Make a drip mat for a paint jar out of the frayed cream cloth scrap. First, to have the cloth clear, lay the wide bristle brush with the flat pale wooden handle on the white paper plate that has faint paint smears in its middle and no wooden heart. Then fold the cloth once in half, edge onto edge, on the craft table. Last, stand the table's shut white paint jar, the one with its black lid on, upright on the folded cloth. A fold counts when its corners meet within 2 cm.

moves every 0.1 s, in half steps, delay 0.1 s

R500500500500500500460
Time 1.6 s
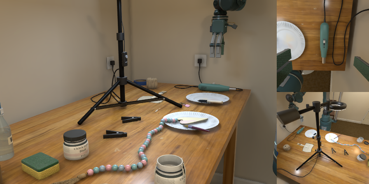C513 R622538639500600500548500588164e675380515

R496502499500498500460
R489504500500494500460
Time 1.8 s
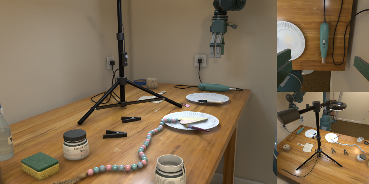C513 R621538639500600500547500588164e675380515

R476506498500488500500
R463510497500480500460
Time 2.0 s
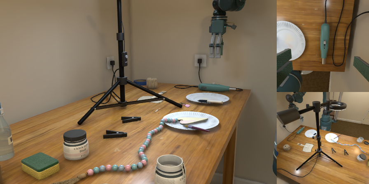C513 R619538639500600500543500590146e674380516

R449514497500474500460
R438518497499468501460
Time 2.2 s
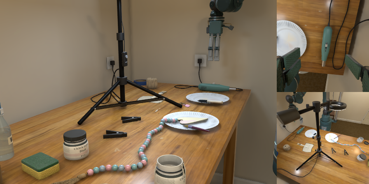C513 R613540639501600500534499594124e672380519

R432518494499464501460
R431520495500462503460
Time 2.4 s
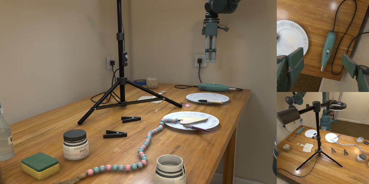C513 R606542638501600500520500598089e669381523

R431520495500464503471
R431518495499464501500
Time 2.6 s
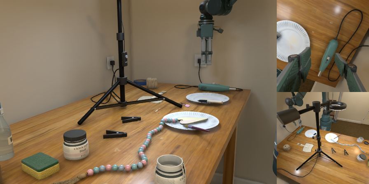C513 R598544638501600501506499600060e666382526

R429518494499464501500
R431520495499464504500
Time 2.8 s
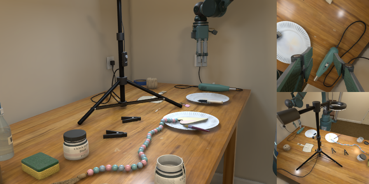C513 R590546637502600501492500600060e662382530

R431520495499462504500
R431520498499462504500
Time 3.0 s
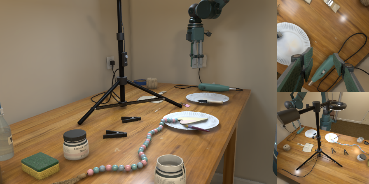C513 R582549636501600500477500597060e658384533

R431520495500464503500
R431518495500464503500
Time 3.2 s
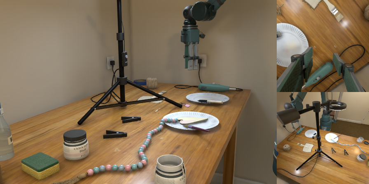C513 R574551636501600501463500593060e654385536

R431518495499464501500
R432520497497464503500
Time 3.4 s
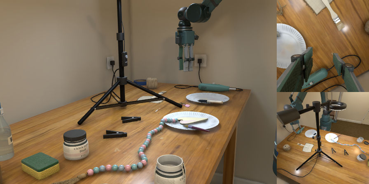C513 R567553635502600500450500587060e649386539

R431520495499464504500
R431520495500464503500
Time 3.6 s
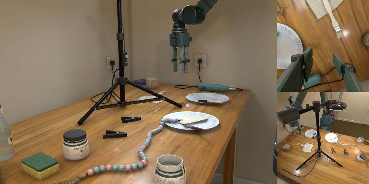C513 R559555635501600500439501579060e645388542

R431520495500464503500
R434520495500464503500
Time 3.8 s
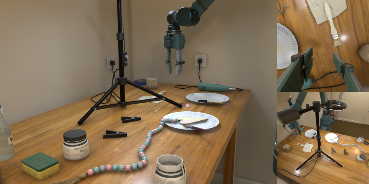C513 R551558634501600500428501569060e640390545

R439522495500464503500
R446528497500464503500
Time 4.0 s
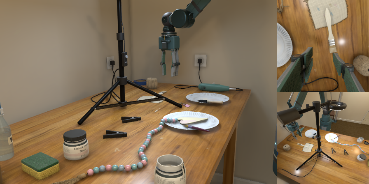C513 R544560634501600501419501558060e635392547

R459540498499474501500
R467552498499488501500
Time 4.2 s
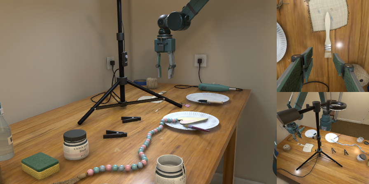C513 R539565633501600500413501549060e630395550

R480550500
R492534500500500503500
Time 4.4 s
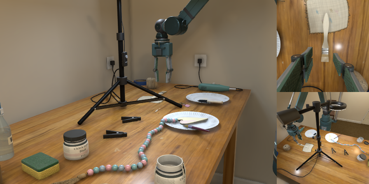C513 R536571633501600500412501547060e626397553

R499518499
hold
